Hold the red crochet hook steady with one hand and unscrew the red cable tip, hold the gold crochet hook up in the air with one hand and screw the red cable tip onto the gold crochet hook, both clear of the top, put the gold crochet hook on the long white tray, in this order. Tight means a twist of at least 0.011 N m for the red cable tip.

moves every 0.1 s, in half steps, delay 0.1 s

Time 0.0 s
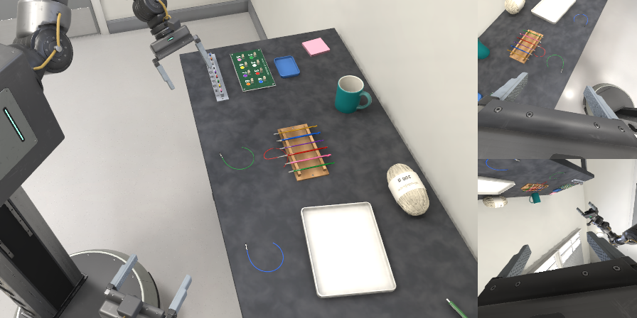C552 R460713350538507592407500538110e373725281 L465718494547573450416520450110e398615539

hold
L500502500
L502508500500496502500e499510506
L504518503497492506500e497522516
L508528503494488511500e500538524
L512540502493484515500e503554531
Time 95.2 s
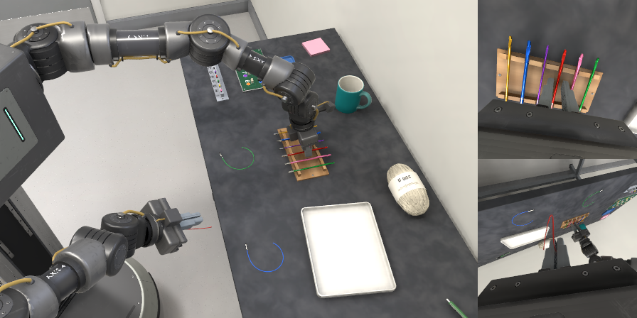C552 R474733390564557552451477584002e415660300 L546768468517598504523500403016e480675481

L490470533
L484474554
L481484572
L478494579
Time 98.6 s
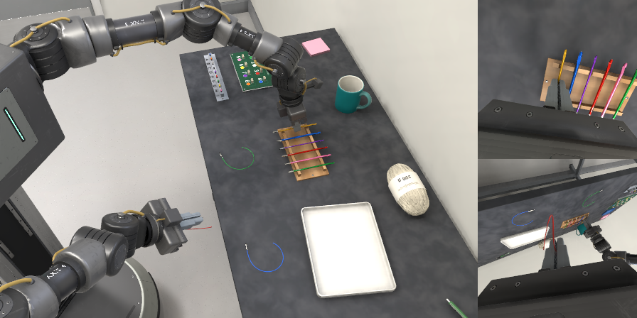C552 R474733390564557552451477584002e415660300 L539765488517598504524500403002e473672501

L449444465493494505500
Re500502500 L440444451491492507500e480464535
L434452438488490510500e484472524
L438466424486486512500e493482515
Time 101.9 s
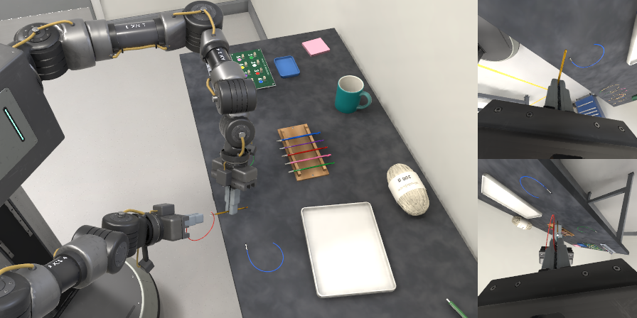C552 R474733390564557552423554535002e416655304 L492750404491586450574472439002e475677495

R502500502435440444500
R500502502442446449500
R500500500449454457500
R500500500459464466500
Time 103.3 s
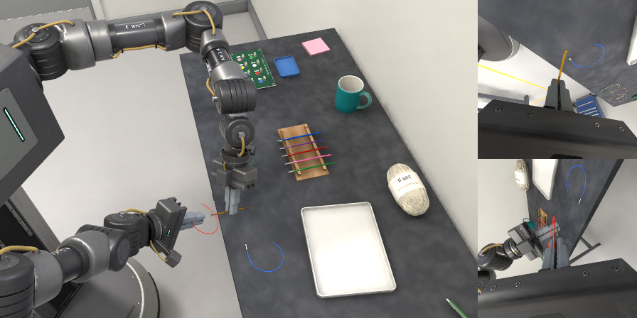C552 R475734391563557552464581454002e418650310 L492750404491586450574472439002e475677495

R511510508
R511510508
R509508508
R507506507
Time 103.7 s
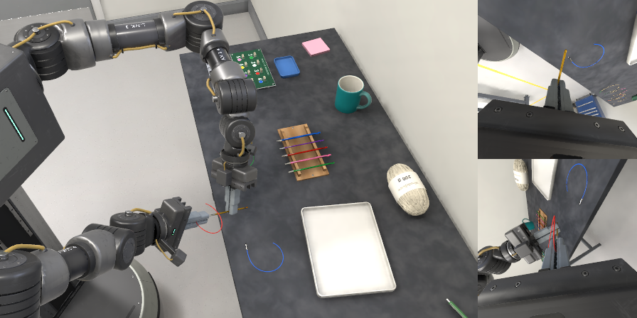C552 R478736392563557552464581454002e418652312 L492750404491586450574472439002e475677495

R505504505
R504502503
R504502503
R504504503
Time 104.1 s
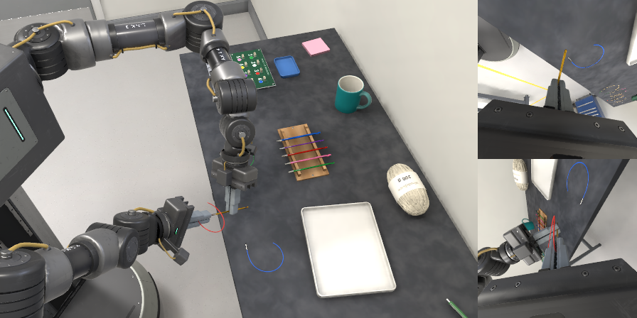C552 R479737393563557552464581454002e419653313 L492750404491586450575472439002e475677495

L496498497498500500500
hold
hold
R504502503509510508500
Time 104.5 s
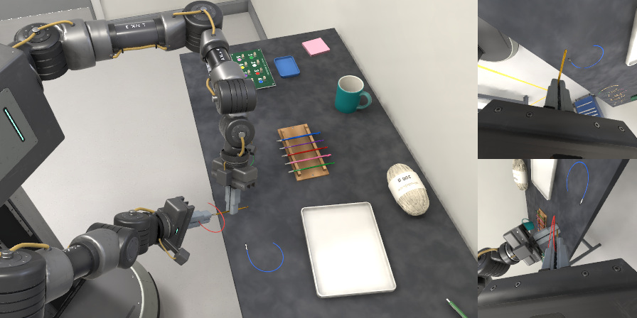C552 R479737394563557552464581454002e419653313 L492750404492586450575472440002e475677495

R504502503521520518500
R504502501534532528500
R502502500546542538500e497530481
R502500502557552546500
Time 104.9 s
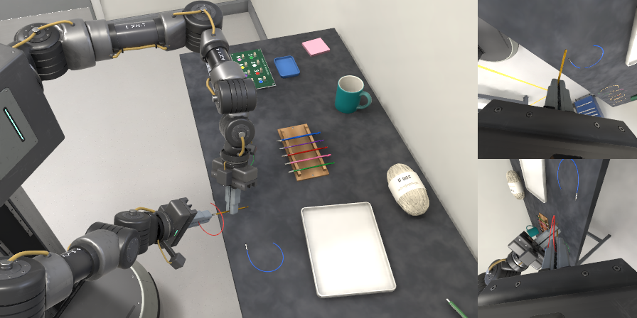C552 R479737394563557552446581476002e419656311 L492750404492586450575472440002e475677495

R502500502564558554500
R504500503567562556500
R504502503569562557500
R504502503569564557500
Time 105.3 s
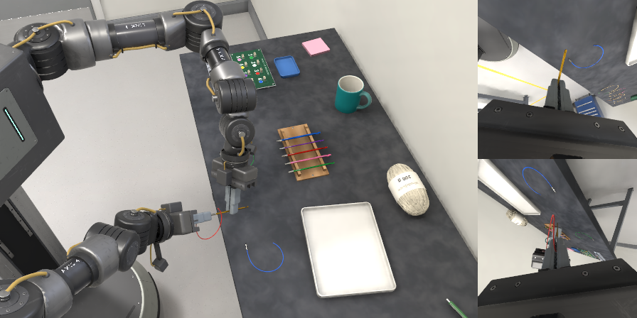C552 R479737394563558552423552536002e417664305 L492750404492586450575472440002e475677495

R502500502569564559500e491552484
R502500502569562557500
R504500503569562557500
R504500503569564557500
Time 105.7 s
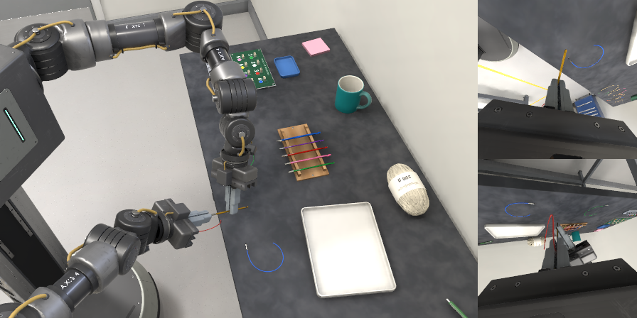C552 R478737394563557552446484583002e414678300 L492750404492586450575472440002e475678495

R504500501569564559500e489548494
R504500503569562557500
R504500503567562556500
R502500502569564559500
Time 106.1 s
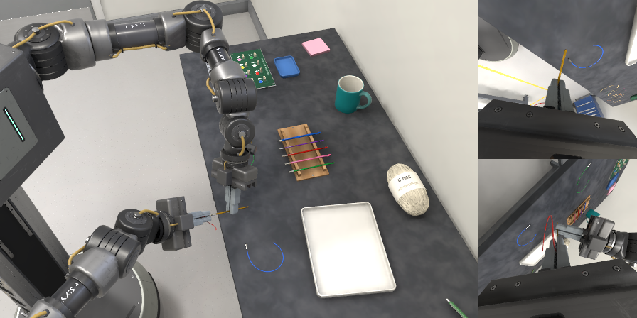C552 R479737394563557552501432573002e411688298 L492750404492586450575472440002e475677495

R504500501567562556500
R504502501569562557500
R504500501569564557500e486550510
R502500500567564556500
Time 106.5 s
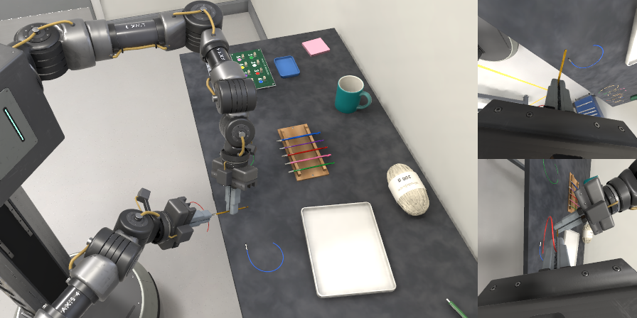C552 R479737394563557552556419521002e408699299 L492750404492586450575472440002e475677495

R502500502567562556500
R502502502567562556500
R504502501569562559500
R504502501569562559500e486544520
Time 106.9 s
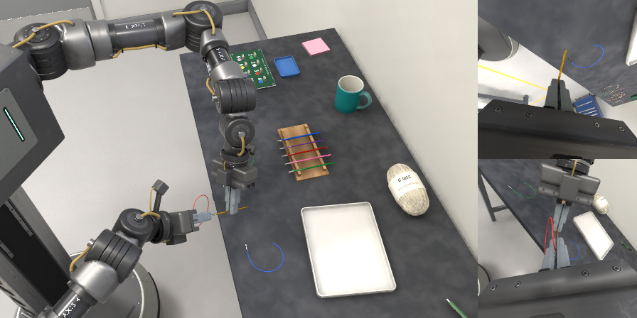C552 R479737394564557552577447464002e406707301 L492750404492586450575472440002e475677495

R502502500569564557500
R502500500569564557500
R502500500569562559500
R502502500569562559500
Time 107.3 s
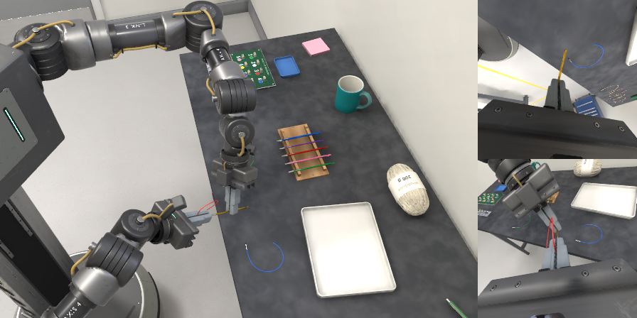C552 R479737393564557552559507420002e402717306 L492750404492586450575472440002e475677495

R502502502567564556500
R502502502567564556500
R502500500567562556500e486534536
R502502500562556551500
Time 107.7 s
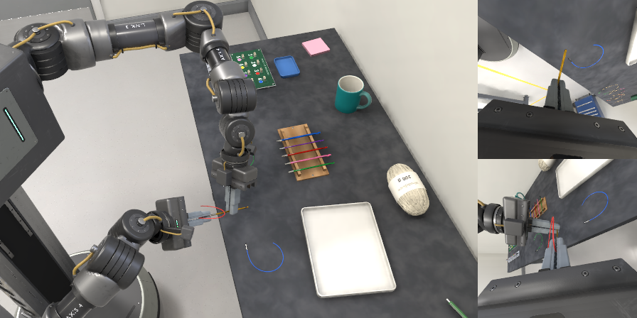C552 R479737394564557552507562422002e399725313 L492750404492586450575472440002e475677495

R502502500555550546500
R500502500541538534500
R500500502528526523500
R500500500516514513500
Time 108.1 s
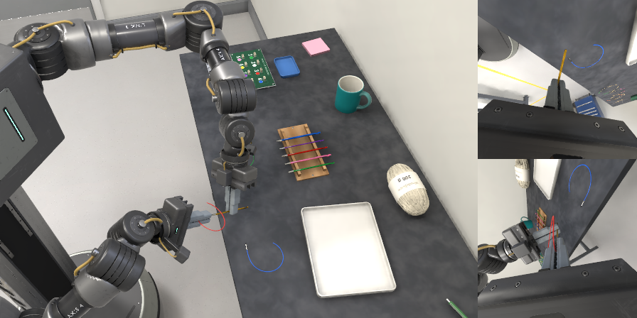C552 R478737393564557552464581454002e396732320 L492750404492586450575472440002e475677495

R500498498
R498498498
R496498497
hold
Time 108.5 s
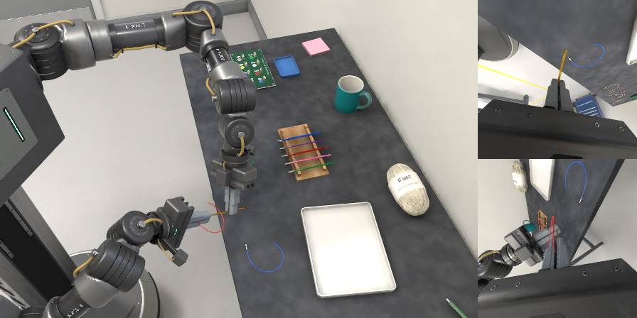C552 R478737393564557552461582457002e396732321 L491750404492586449575472440002e475677495

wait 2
R500500500500500500526
R502502502
R502502502
R500500500
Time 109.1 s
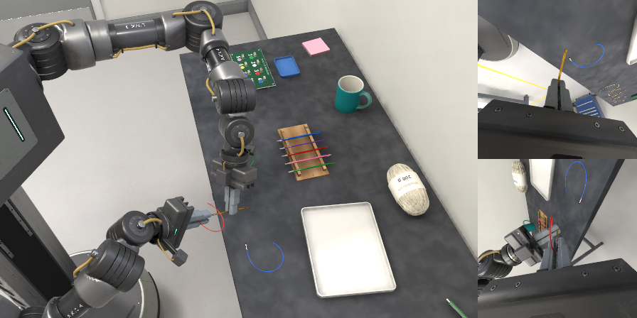C552 R478737393564557552461582458021e396732321 L491750404492586449575472440002e475677495

R491492494496496497500
R482484485491492492500
R476476477484486487500
R470472474479482482500
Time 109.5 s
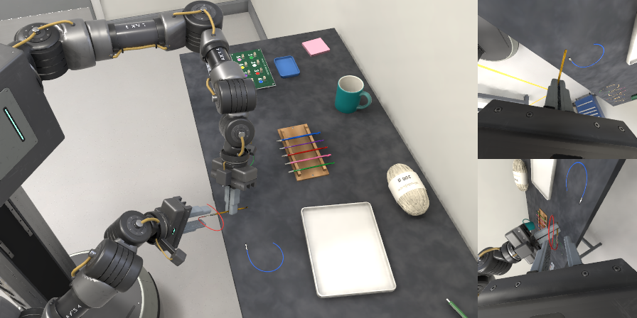C552 R477735392564557552464581454028e396731319 L492750404491586449575472440002e475677495

R470472474477478480500
R475478479474474477500
R486486487457462466500
R495494495442448451500
